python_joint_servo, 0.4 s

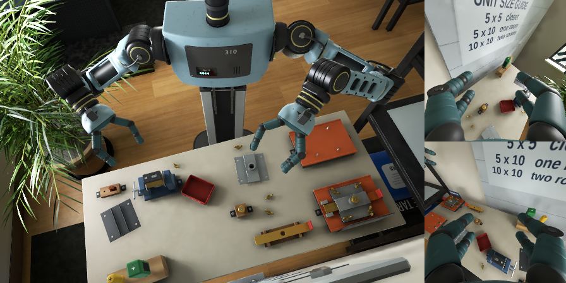R joints 11 55 29 135 -85 85 -88, 409 -236 455, 60 58 -55, 66 -75 -7, 73, tips 19 -43 131, 19 45 131, -19 45 131, -19 -45 131. L joints 57 62 -24 136 -100 71 -49, 445 135 490, 65 -58 -49, -54 -81 25, 72, tips 19 43 131, 19 -45 131, -19 -45 131, -19 45 131. Torso joints 830. Base. Camera 720 46 1138, -43 -7 -90, -1 100 -7
right.servo_j([0.186, 0.968, 0.511, 2.354, -1.486, 1.489, -1.539])
right.gripper.move(0.073)
right.move_thumb(0.019, -0.043, 0.131)
right.move_index(0.019, 0.045, 0.131)
right.move_middle(-0.019, 0.045, 0.131)
right.move_ring(-0.019, -0.045, 0.131)
left.servo_j([0.991, 1.076, -0.417, 2.369, -1.746, 1.237, -0.862])
left.gripper.move(0.072)
left.move_thumb(0.019, 0.043, 0.131)
left.move_index(0.019, -0.045, 0.131)
left.move_middle(-0.019, -0.045, 0.131)
left.move_ring(-0.019, 0.045, 0.131)
torso.move(0.830)
base.move(0.000, 0.000, 0.000)

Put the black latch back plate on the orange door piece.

right.servo_j([0.088, 1.071, 0.317, 2.156, -1.616, 1.530, -1.690])
right.gripper.move(0.050)
right.move_thumb(0.019, -0.032, 0.131)
right.move_index(0.019, 0.034, 0.131)
right.move_middle(-0.019, 0.034, 0.131)
right.move_ring(-0.019, -0.034, 0.131)
left.servo_j([0.810, 1.196, -0.461, 2.363, -1.766, 1.269, -0.728])
left.gripper.move(0.044)
left.move_thumb(0.019, 0.032, 0.131)
left.move_index(0.019, -0.029, 0.131)
left.move_middle(-0.019, -0.029, 0.131)
left.move_ring(-0.019, 0.029, 0.131)
